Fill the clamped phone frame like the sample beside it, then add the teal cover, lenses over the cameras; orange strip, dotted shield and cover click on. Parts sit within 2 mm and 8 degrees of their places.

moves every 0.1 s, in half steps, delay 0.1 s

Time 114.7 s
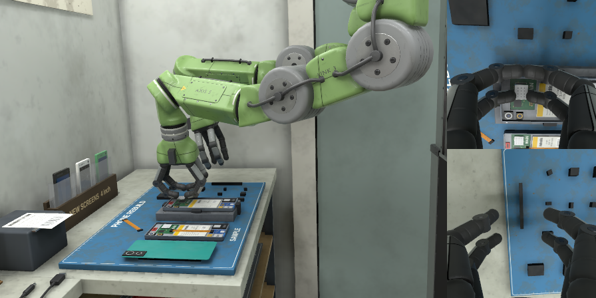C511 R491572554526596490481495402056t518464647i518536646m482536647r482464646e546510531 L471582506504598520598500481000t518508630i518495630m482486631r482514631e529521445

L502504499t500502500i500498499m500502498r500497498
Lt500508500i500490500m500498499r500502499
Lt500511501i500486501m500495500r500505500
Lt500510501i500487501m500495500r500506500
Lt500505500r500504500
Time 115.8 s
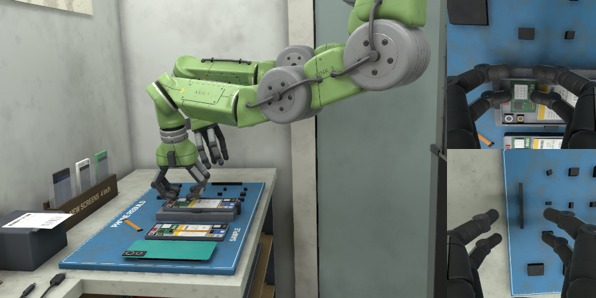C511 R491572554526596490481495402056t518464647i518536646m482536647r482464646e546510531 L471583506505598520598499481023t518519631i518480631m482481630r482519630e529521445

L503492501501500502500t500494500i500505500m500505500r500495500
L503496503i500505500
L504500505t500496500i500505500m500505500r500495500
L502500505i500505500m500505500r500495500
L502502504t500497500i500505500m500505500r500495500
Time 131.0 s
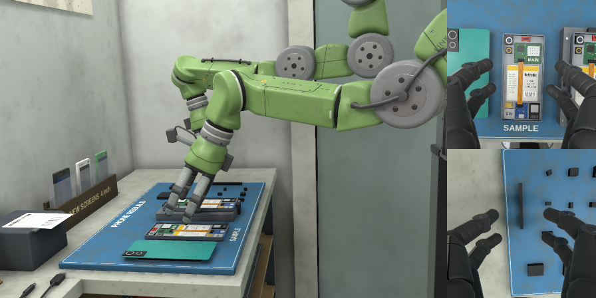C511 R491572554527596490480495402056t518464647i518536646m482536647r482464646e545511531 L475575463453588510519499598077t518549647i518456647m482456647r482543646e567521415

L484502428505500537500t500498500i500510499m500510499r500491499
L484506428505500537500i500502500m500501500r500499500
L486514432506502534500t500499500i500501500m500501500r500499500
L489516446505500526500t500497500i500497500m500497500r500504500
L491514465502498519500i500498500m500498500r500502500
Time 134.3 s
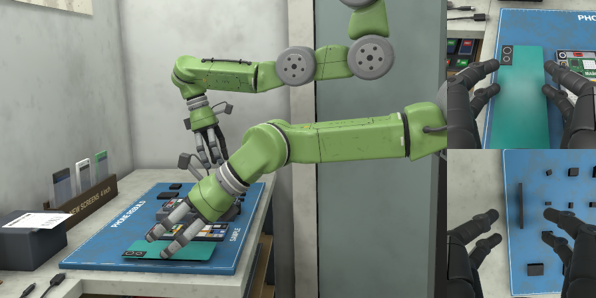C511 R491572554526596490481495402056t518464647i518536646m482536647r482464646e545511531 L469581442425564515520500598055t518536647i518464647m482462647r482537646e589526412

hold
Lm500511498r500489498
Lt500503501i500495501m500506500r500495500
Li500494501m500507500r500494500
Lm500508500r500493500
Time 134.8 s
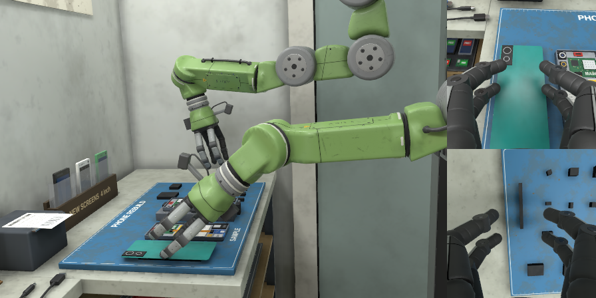C511 R491572554526596490481495402056t518464647i518536646m482536647r482464646e545511531 L469581442425564515520500598040t518530646i518473645m482462647r482537647e589526412

Lm500508499r500492499
Lm500509499r500491499
Lm500510498r500490499
L502496499m500511498
L502490499m500512498r500489498
L502480510m500512498r500487498
L507470525m500513497
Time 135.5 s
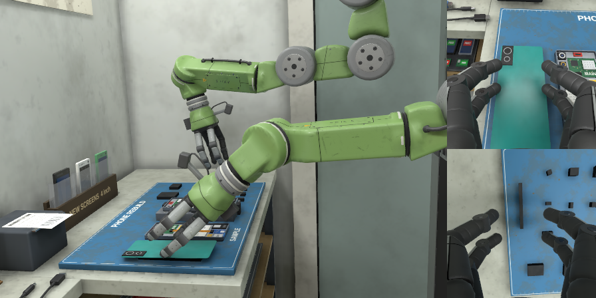C511 R491572554526596490481495402056t518464647i518536646m482536647r482464646e545511531 L469581442425564515520500598049t518533647i518468646m482463647r482538647e589526412

L514470551m500514497r500485497
L522480580m500515497
L524488599r500484497
L523494603m500516497r500483496
L523498603502502499500m500517497r500482496
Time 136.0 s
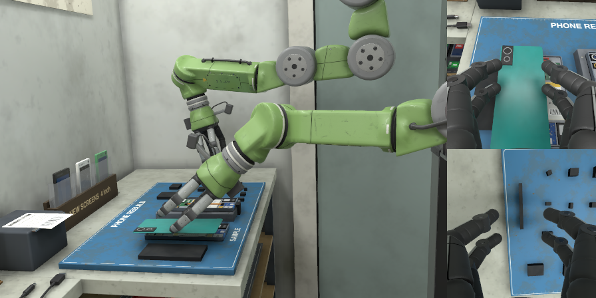C511 R491572554526596490481495402056t518464647i518536646m482536647r482464646e545511531 L473575458424564515520501598049t518533647i518468646m482463647r482538647e582526404

L526498604m500518496r500481496
L528496604m500519496r500480496
L528494604502500499500m500520496r500479495
L523492588
L517492563m500521495r500478495
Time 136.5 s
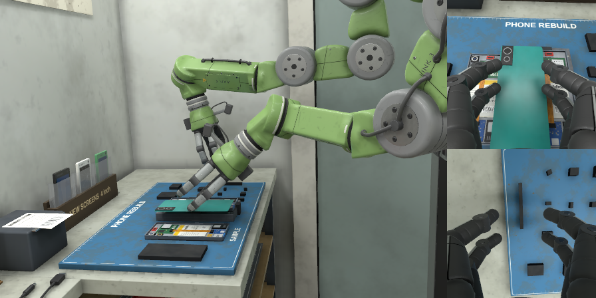C511 R491572554526596490481495402056t518464647i518536646m482536647r482464646e545511531 L479574486424564515520500598049t518533647i518468646m482463647r482537647e566531410

L509494535m500522495r500477494
Lm500523495r500476494
Lr500475494
L503500497m500524494
Lm500525494r500474493
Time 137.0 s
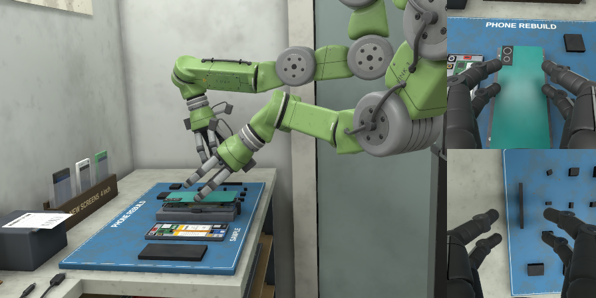C511 R491572554526596490481495402056t518464647i518536646m482536647r482464646e545511531 L481573495425564515520500598049t518533647i518468646m482463647r482537647e562532416

Lm500526493r500473492
Lm500527493r500472492
L502506499501500502500m500528493r500471492
L504512498500500504500
L504512498500500504500m500529492r500470491
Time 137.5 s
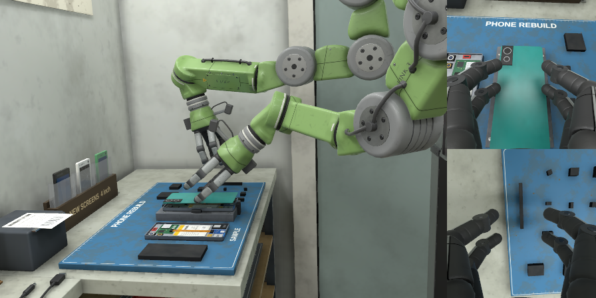C511 R491572554526596490481495402056t518464647i518536646m482536647r482464646e545511531 L481574495425564516520499598049t518533647i518468646m482463647r482537647e562532416

L502508499m500530492r500469491
L502506499m500531491
Lt500504500i500496500m500528492r500471491
Lt500509500i500490500m500523494r500477493
L501500497t500514500i500486500m500517495r500483495
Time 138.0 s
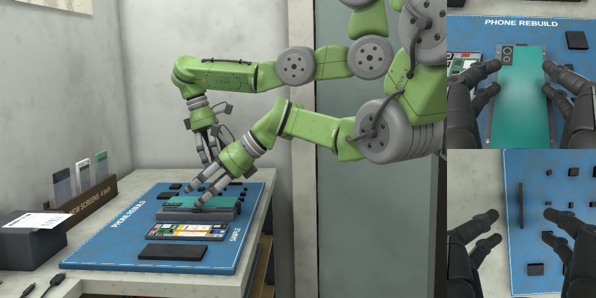C511 R491572554526596490481495402056t518464647i518536646m482536647r482464646e545511531 L481576495423562516520500598053t518535647i518466646m482463647r482537647e563534416

Lm500515496r500485496
Lm500513497r500486497
Lm500511497r500488497
Lm500509498r500490498
Lm500507498r500491498
Lm500505499r500493499
Lm500504499r500495499
Lm500502500r500497500
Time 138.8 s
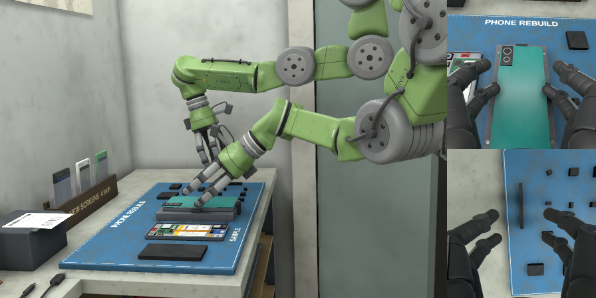C511 R491572554526596490481495402056t518464647i518536646m482536647r482464646e545511531 L481577495423562516520500598078t518547647i518453646m482462646r482538646e563534416

Lm500500501r500499500
Lm500498500r500501500
Lm500496500r500502500
Lm500492500r500505500
Lm500492501r500508501
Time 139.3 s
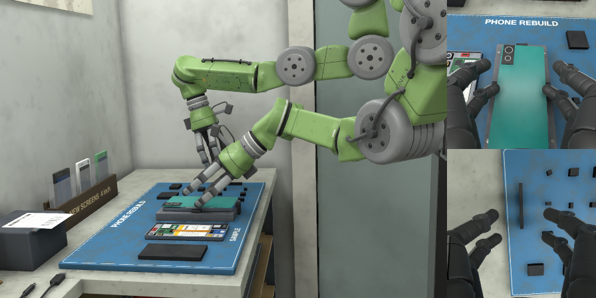C511 R491572554526596490481495402056t518464647i518536646m482536647r482464646e545511531 L481577495423562516520500598078t518547647i518453646m482462646r482538646e563534415

hold
Lm500497500r500505500
hold
hold
L502500499
hold
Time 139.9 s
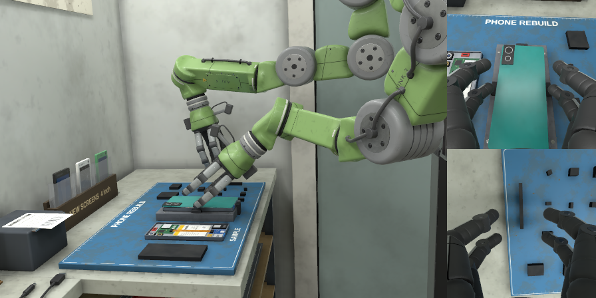C511 R491572554526596490481495402056t518464647i518536646m482536647r482464646e545511531 L481576495423562516520500598078t518547647i518453646m482453647r482547646e563534415

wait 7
L501498497
hold
hold
hold
L502494499
L502488499t500497500i500503500m500503500r500497500
L502490499t500491500i500509500m500509500r500491500
L502494499t500488500i500512500m500512500r500487500
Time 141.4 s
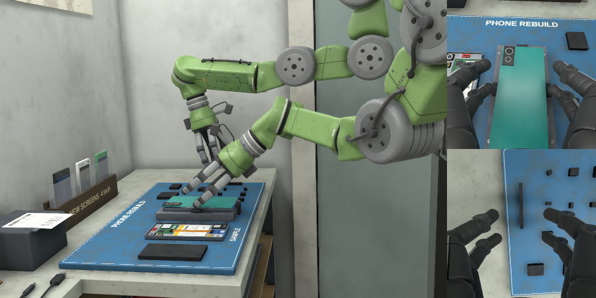C511 R491572554526596490481495402056t518464647i518536646m482536647r482464646e545511531 L481575495423562516520500598077t518547647i518454646m482453646r482547646e563534415

L501498497t500488500i500512500m500512500r500488500
Lt500499500i500502500m500502500r500498500
Lt500493499i500511499m500511499r500490499
Lt500498500i500502500m500502500r500498500
Lt500495500i500504500m500505500r500496500
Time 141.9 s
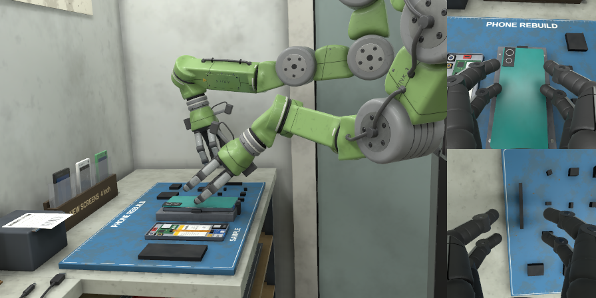C511 R491572554526596490481495402056t518464647i518536646m482536647r482464646e545511531 L481575495423562516520500598053t518535647i518466646m482465646r482534646e563534415

Lt500492499i500511498m500511498r500489498
Lt500498500i500501500m500501500r500499500
hold
hold
hold
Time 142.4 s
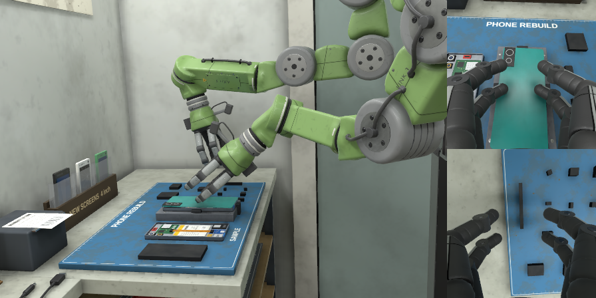C511 R491572554526596490481495402056t518464647i518536646m482536647r482464646e545511531 L481575495423562516520500598038t518528646i518474646m482474646r482526646e563534415

L502502499t500501500
L502506499
L502508499
L500508500
L497510499
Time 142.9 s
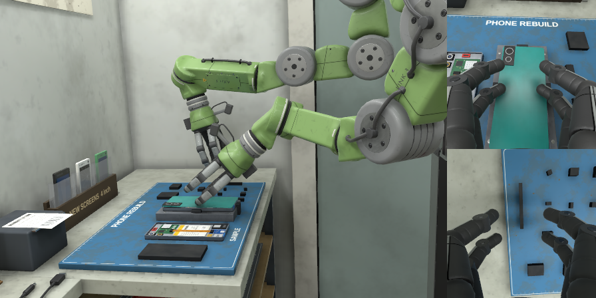C511 R491572554526596490481495402056t518464647i518536646m482536647r482464646e545511531 L481576495423562516520500598043t518530646i518471646m482470646r482530646e563534415

L497514499
L497516497r500501501
L497520497m500501501
hold
hold
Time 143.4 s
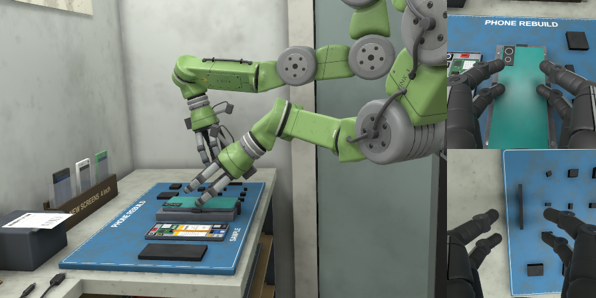C511 R491572554526596490481495402056t518464647i518536646m482536647r482464646e545511531 L481577495423562516520500598043t518530646i518471646m482469646r482529646e562534416

L498510496m500501502r500502502
L500504496
L503496497
L503488497t500503500i500497500m500497501r500505500
L502482499t500507500i500492500m500492500r500510500
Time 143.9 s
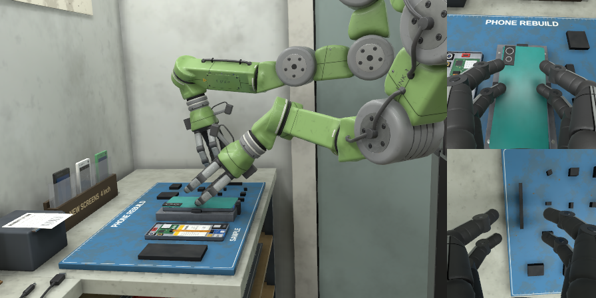C511 R491572554527596490481495402056t518464647i518536646m482536647r482464646e545511531 L481576495424563515520500598043t518530646i518470646m482470647r482530648e563534416

L502480499r500507499
L504488498m500495499r500503499
hold
hold
hold
L501488497
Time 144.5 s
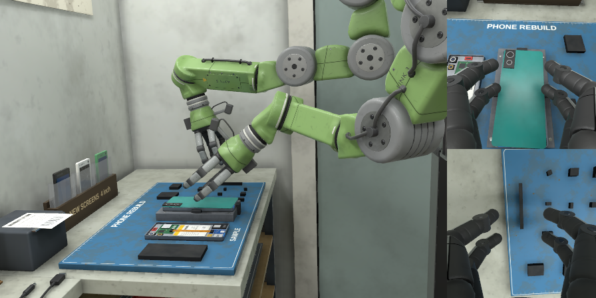C511 R491572554526596490481495402056t518464647i518536646m482536647r482464646e545511531 L481573495423562516520500598058t518537646i518463646m482463647r482537646e563534415

L500478496t500503500i500497500m500497500r500503500
L499482487500500496500t500509500i500492500m500492500r500509500
L499492477497500488500t500513500i500487500m500487500r500513500
L493496459496500480500r500511500
L489494444495500474500
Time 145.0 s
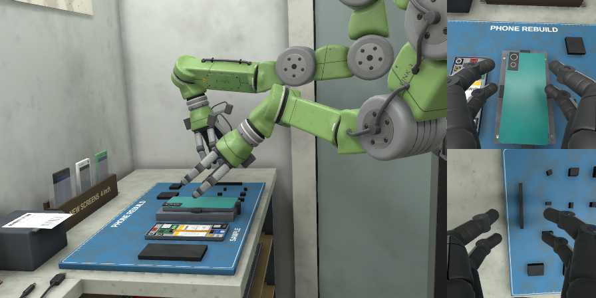C511 R491572554526596490481495402056t518464647i518536646m482536647r482464646e545511531 L481570492426565515520500598073t518545646i518456646m482456647r482544647e563532415

L490490437494500472500
L490482437494500472500
L490480437493500470500
L488478438493500470500
L488478438493498470500
